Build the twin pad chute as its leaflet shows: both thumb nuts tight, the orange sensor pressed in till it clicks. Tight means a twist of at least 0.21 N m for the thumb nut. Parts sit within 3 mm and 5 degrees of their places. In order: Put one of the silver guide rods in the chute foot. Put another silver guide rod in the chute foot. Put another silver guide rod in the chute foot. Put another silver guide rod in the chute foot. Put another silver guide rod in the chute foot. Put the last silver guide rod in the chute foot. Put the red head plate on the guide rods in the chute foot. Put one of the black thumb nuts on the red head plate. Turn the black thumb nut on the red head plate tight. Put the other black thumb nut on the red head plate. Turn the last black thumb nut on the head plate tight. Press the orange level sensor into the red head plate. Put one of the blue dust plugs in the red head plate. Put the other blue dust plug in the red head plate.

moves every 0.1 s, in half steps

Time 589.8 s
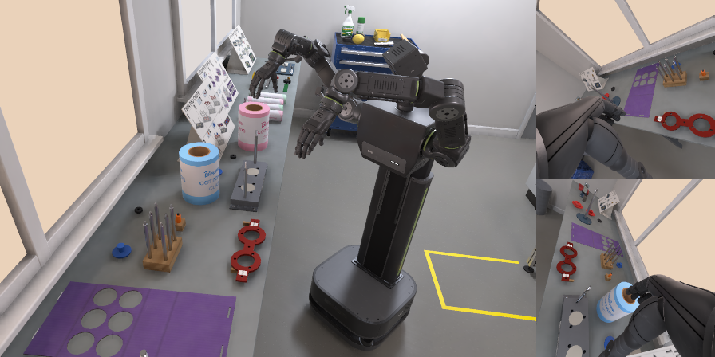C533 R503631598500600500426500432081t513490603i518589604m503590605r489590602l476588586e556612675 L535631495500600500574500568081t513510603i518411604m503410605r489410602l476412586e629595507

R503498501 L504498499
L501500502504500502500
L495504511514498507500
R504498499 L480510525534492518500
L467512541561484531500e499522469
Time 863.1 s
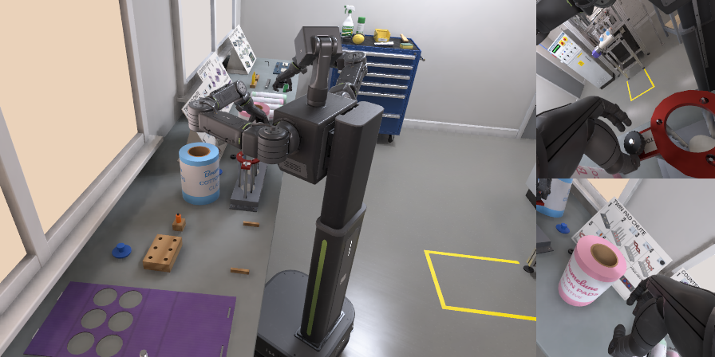C533 R525672713500600500400500494020t514516591i514561591m505536562r491533556l482533550e599619664 L497685628500600500401500484039t508487604i520436606m505436605r492466555l482467549e449639558

hold
L502492496t504498500
Re496498501 L502482496t504498500e502484503
L501462494t503497500
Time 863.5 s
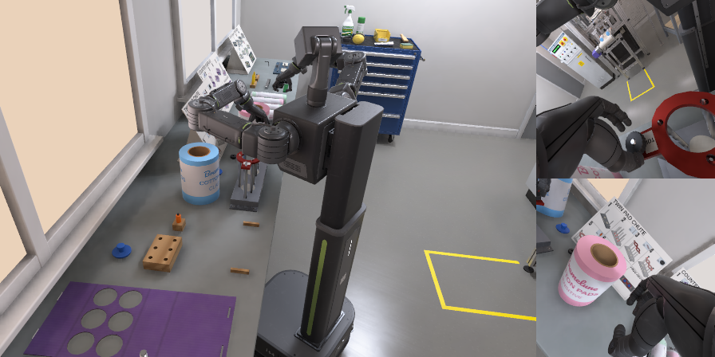C533 R524672713500600500400500494020t514516591i514561591m505536562r491533556l482533550e599619664 L497683628500600500401500484040t513488605i520435606m505436605r492466555l482467550e449638558

L498440494500498500500
L487430484500494500500
L470432472500488500500t499501500i500499500m500498501
L445446450500482500500t499503500i500498500e461472437
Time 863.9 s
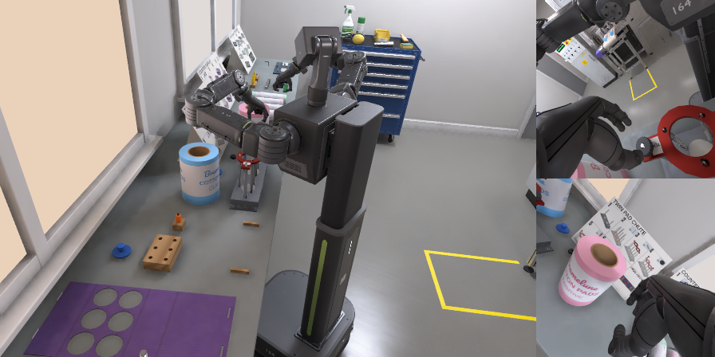C533 R525672713500600500400500494020t514516591i514561591m505536562r491533556l482533550e599619663 L494672626500600500402500480038t514486605i520435606m505435605r492466555l482467550e447633555

L423464431500474500500m500498500e450476413
L400476410500466500500t499502500e442484383
L381480396500460500500e443490360
L370484387500454500500e452494344
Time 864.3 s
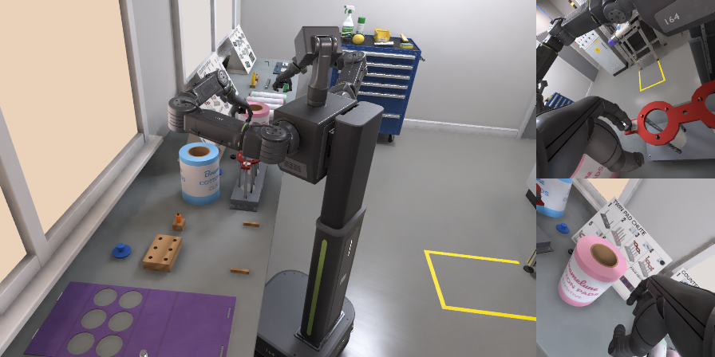C533 R524672713500600500400500494020t514516591i514561591m505536562r491533556l482533550e599619664 L477667611500600501408500461042t513488605i520434606m505434605r492466555l482467550e437629536

L365488383497452499500e466498340
L369494385497454499500e481506347
L374496389497458499500e494506360
L380500395498460501500e504508372
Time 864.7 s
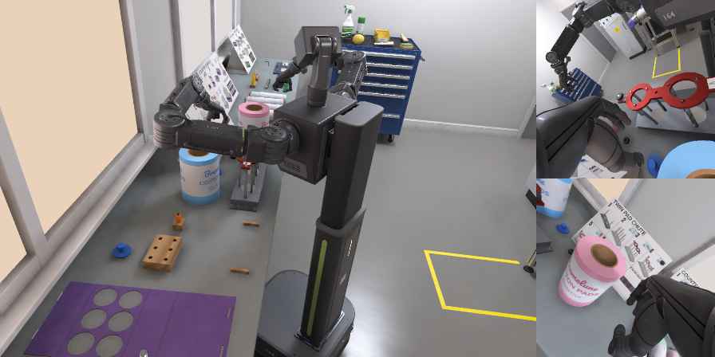C533 R525672713500600500400500494020t514516591i514561591m505536562r491533556l482533550e599619664 L454666593500600501422500438042t513488605i520434606m505434605r492466555l482467550e433629509

L384500397498460501500e512508384
L390500402498460501500e517512398
L396500408499462498500e519508413
L408500419500468500500
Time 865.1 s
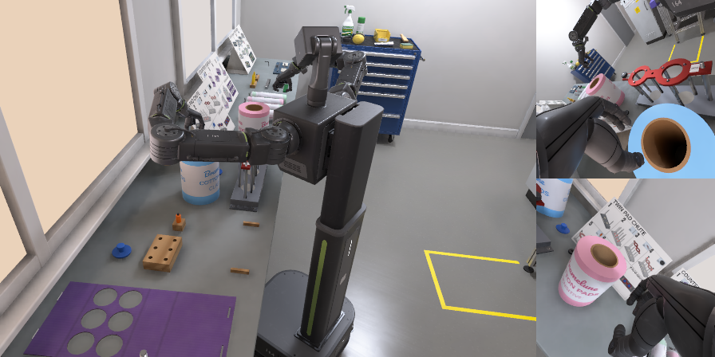C533 R525672713500600500400500494020t514516591i514561591m505536562r491533556l482533550e599619664 L435666577500600501438501421042t513488605i520434606m505434605r492466555l482467550e435631490

L423500434498474501500
L444500451498482501500
L464500467498488501500
L480500480498492501500
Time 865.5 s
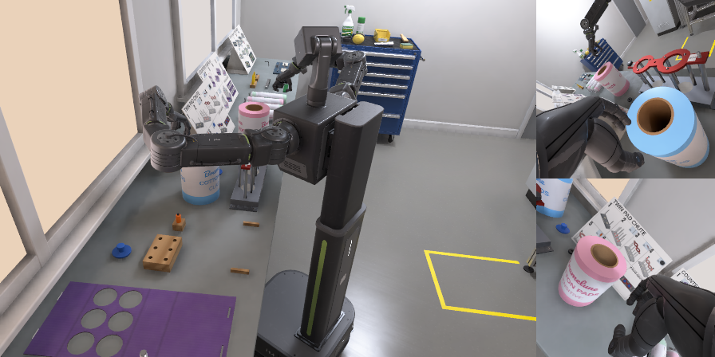C533 R524672713500600500400500494020t514516591i514561591m505536562r491533556l482533550e599619664 L426666569500600500447500415042t513488605i520434606m505434605r492466555l482467550e437632482

hold
hold
hold
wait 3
L503498501
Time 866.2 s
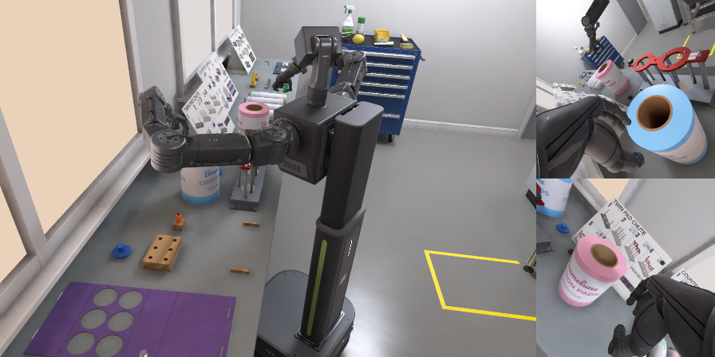C533 R524672713500600500400500494020t514516591i514561591m505536562r491533556l482533550e599619664 L425666568500600500448500415042t513488605i520434606m505434605r492466555l482467550e438632482

hold
hold
hold
L502500496
B500497500
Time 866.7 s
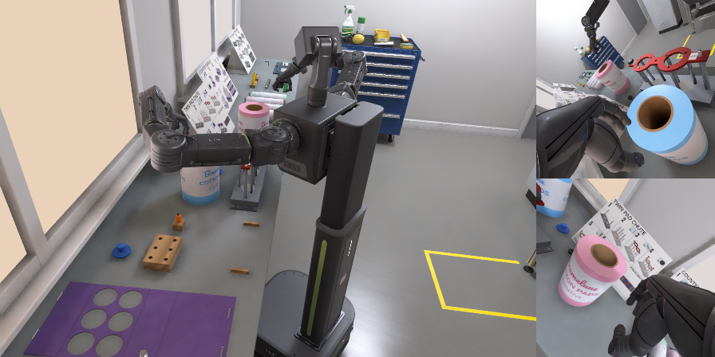C533 R524672713500600500400500494020t514516591i514561591m505536562r491533556l482533550e599619664 L425666569500600500448500415042t513488605i520434606m505434605r492466555l482467550e437632482

B501490500
B503480500
B505470500
B505461500
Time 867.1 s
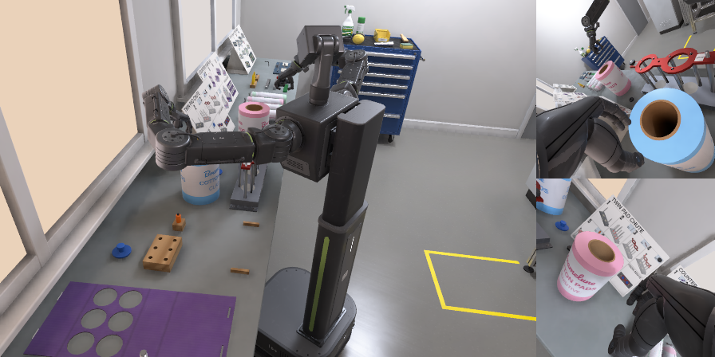C533 R528671719500600500400500494020t514516591i514561591m505536562r491533556l482533550e602619671 L428667574500600500448500415042t513488605i520434606m505434605r492466555l482467550e441632489

L504498507 B506454500
B507448500
B508443499
B508439499
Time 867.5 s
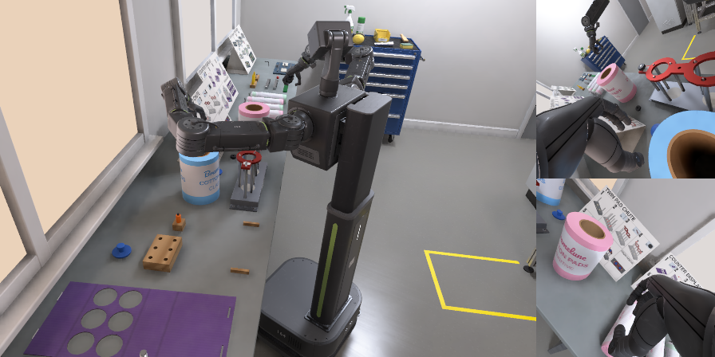C533 R539671739500600500400500494020t514516591i514561591m505536562r491533556l482533550e613619690 L439667595500600500448500415042t513488605i520434606m505434605r492466555l482467550e452632508

B509436500
B509435500
B509436500
B508439500
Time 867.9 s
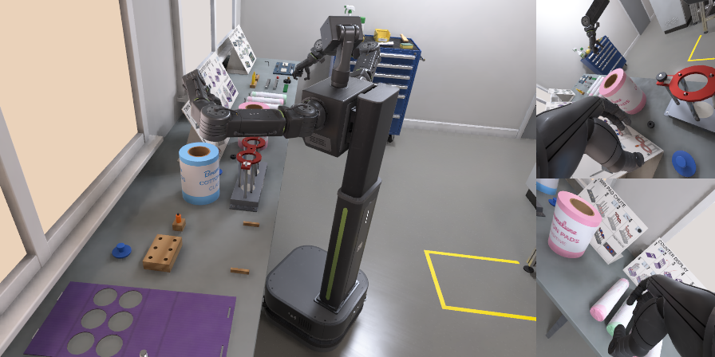C533 R553672764500600500400500494020t514516591i514561591m505536562r491533556l482533550e626619714 L453667620500600499448499415042t513488605i520434606m505434605r492466555l482467550e465632533

B508443500
B507448500
B506454500
B505462500
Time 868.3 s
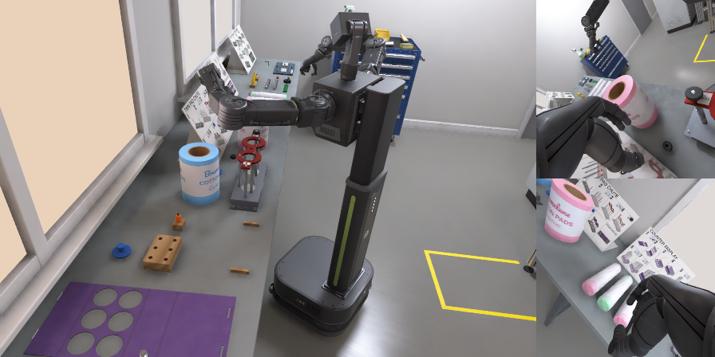C533 R564672784500600500400500494020t514516591i514561591m505536562r491533556l482533550e638619735 L464666640500600499448499415042t513488605i520434606m505434605r492466555l482467550e476632553

B504470500
B503479500
B502489500
hold
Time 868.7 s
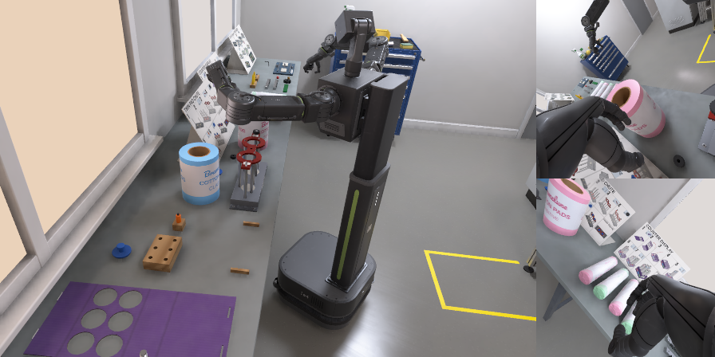C533 R569672793500600499400500494020t514516591i514561591m505536562r491533556l482533550e642619743 L469666649500600499448499415042t513488605i520434606m505434605r492466555l482467550e481632561

hold
hold
hold
hold
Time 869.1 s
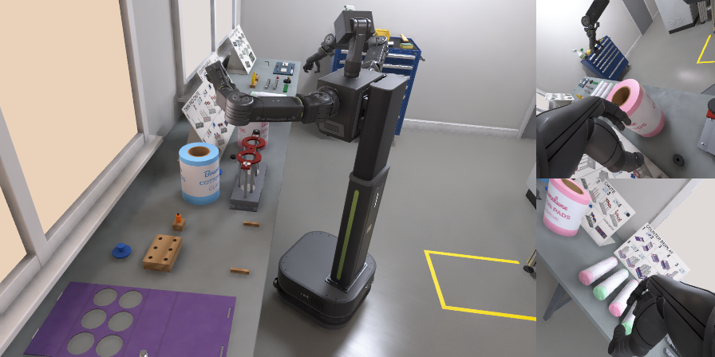C533 R568671792500600500400500494020t514516591i514561591m505536562r491533556l482533550e642619743 L469667648500600500448500415042t513488605i520434606m505434605r492466555l482467550e481632561

hold
hold
hold
L501508497
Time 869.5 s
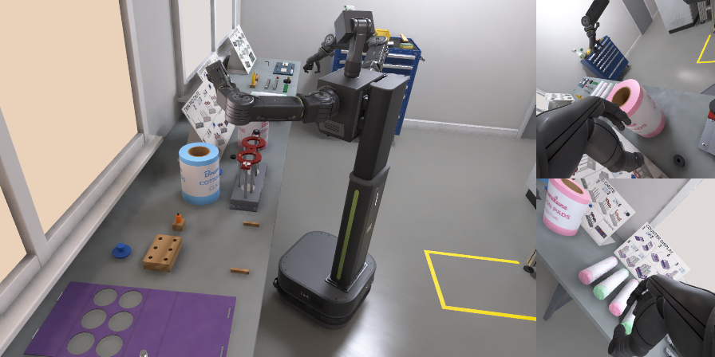C533 R568672792500600500400500494020t514516591i514561591m505536562r491533556l482533550e642619743 L469667648500600500448500415042t513488605i520434606m505434605r492466555l482467550e481632562

L501518497
L502538499
L502558499
L501584497
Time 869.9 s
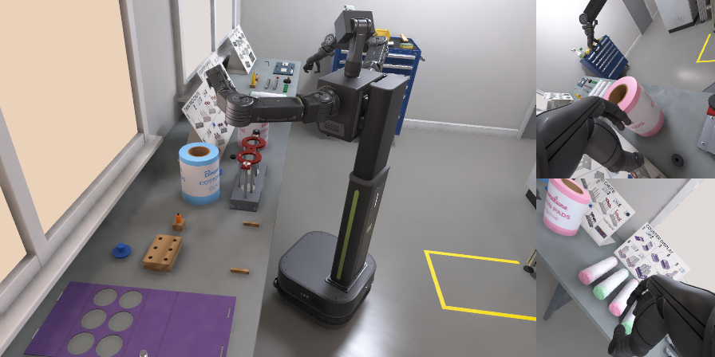C533 R568672792500600500400500494020t514516591i514561591m505536562r491533556l482533550e642619743 L469672648500600500448500415042t513488605i520434606m505434605r492466555l482467550e481634561

L501606497
L501624497e498536504
L502634496
L502632496
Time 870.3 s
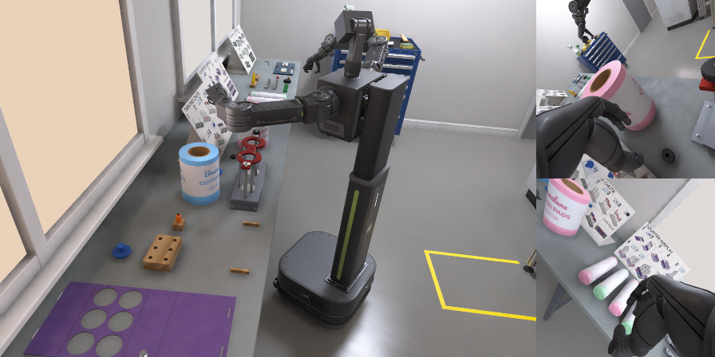C533 R568672792500600500400500494020t514516591i514561591m505536562r491533556l482533550e642619743 L469692648500600499448500415042t513488605i520434606m505434605r492466555l482467550e481640562

L502626496
L501606497
L501588497
L502562499
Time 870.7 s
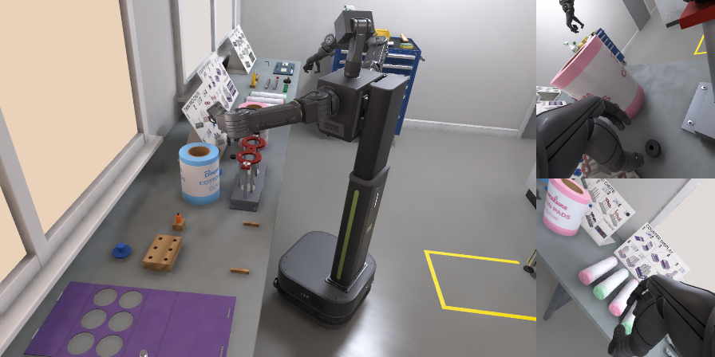C533 R568672792500600500400500494020t514516591i514561591m505536562r491533556l482533550e642619743 L469712648500600499448500415042t513488605i520434606m505434605r492466555l482467550e480648564

L502540499
L503520498
hold
hold
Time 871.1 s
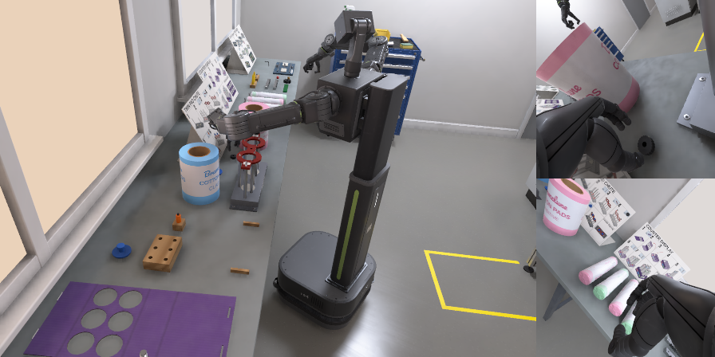C533 R568672792500600500400500494020t514516591i514561591m505536562r491533556l482533550e642619743 L469717648500600500448500415042t513488605i520434606m505434605r492466555l482467550e480650565

hold
L502510499502500499500e497498507
L501524502
L501544502
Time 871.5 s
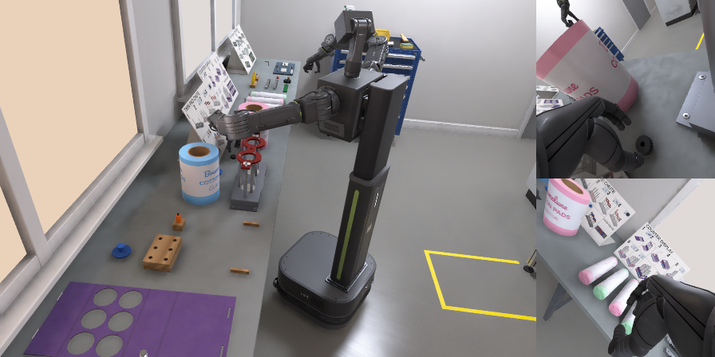C533 R568672792500600500400500494020t514516591i514561591m505536562r491533556l482533550e642619743 L469720649500600500448500415042t513488605i520434606m505434605r492466555l482467550e480650565

L503558501
L503556501
L502544499
L502526499
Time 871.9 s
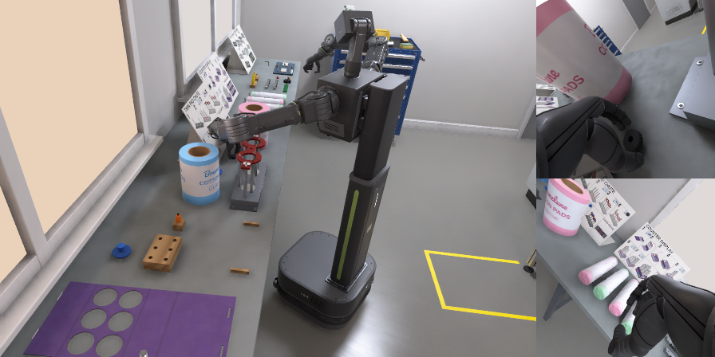C533 R568672792500600500400500494020t514516591i514561591m505536562r491533556l482533550e642619743 L469729649501600500448500415042t513488605i520434606m505434605r492466555l482467550e480654568

hold
hold
Lt500497500i500503500m500502500
Lt500491500i500509500m500508500
Lt500488500i500512500m500512500
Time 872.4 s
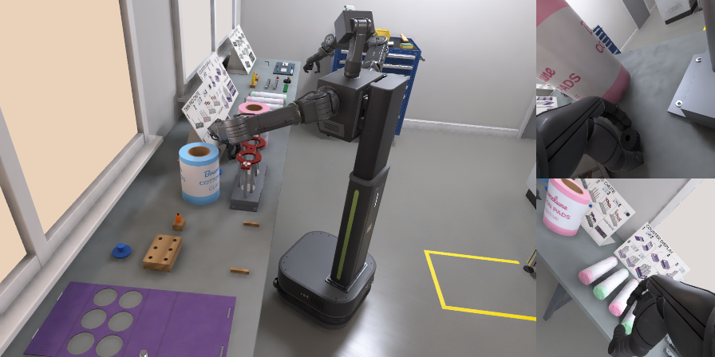C533 R568672792500600500400500494020t514516591i514561591m505536562r491533556l482533550e642619743 L469730649500600500448500415036t513485605i520437606m505436605r492466555l482467550e480655568

Lt500488500i500512500m500512500
Lt500496500i500506500m500505500
Lt500496499i500502499m500500499
Lt501490497i499503498m500502498r500500499l500500498
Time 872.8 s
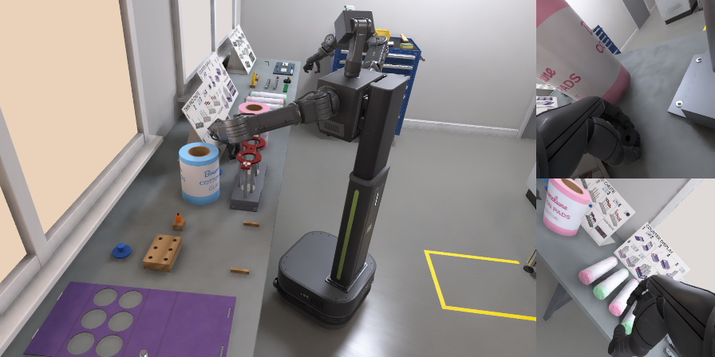C533 R568672792500600500400500494020t514516591i514561591m505536562r491533556l482533550e642619743 L469729649500600500448500415024t512481605i520444606m505443606r492466555l482467550e480655568

Lt502484495i499506497m500505497r500500497
Li499508498m500507498l501500498
Lt501485496i499509498m500508498l501499498
Lr500500498
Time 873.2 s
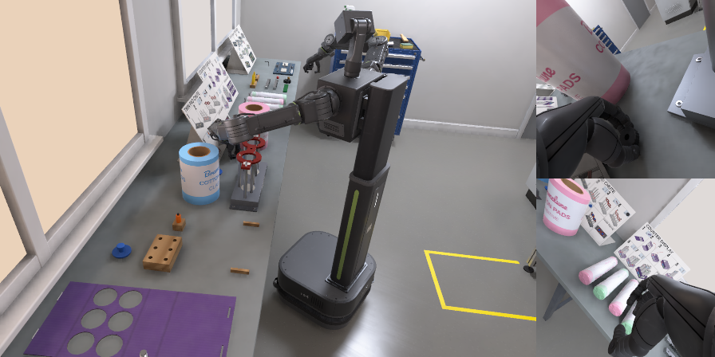C533 R568672792500600500400500494020t514516591i514561591m505536562r491533556l482533550e642619743 L469730649500600500448500415022t513478604i520444605m505443605r492466552l482467548e480655568

Lr500500498l500500498
Lr500500498l500500498
hold
Lt502485496r500500498l500500498
L501494497
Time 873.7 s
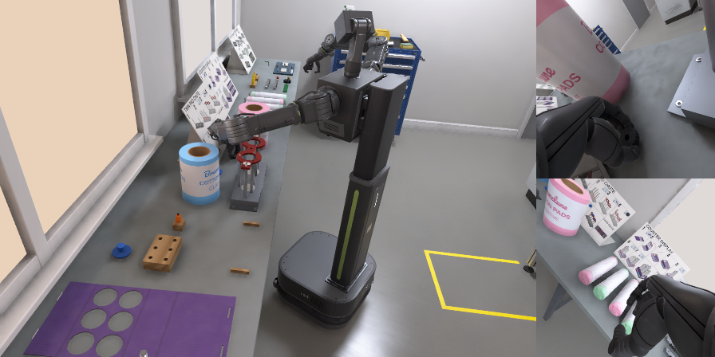C533 R568672792500600500400500494020t514516591i514561591m505536562r491533556l482533550e642619743 L469730649500600500448500415022t512478604i520444605m505443605r492467550l482466545e480655568

L501486497
L501472497r500499499l500499499
L502454499
L503430501
